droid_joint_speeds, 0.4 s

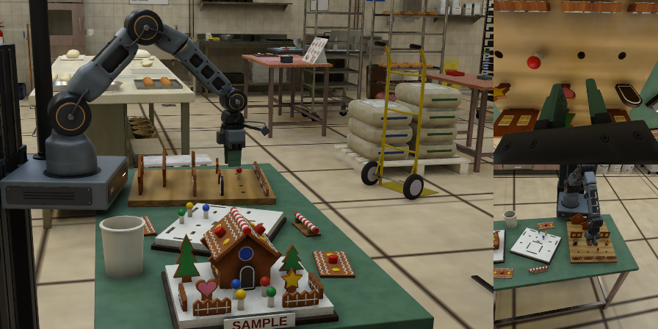R joints -19 35 100 0 45 2, 509 155 96, 0 0 -100, 30 -95 0, 30. Torso joints 539. Base. Camera 551 -1713 559, 0 97 -25, 100 0 1

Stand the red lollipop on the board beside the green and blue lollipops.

[-0.22, 0.28, -0.42, 0.00, 0.13, 0.22, 0.68, 0.000, 0.000, 0.000, 0.000]
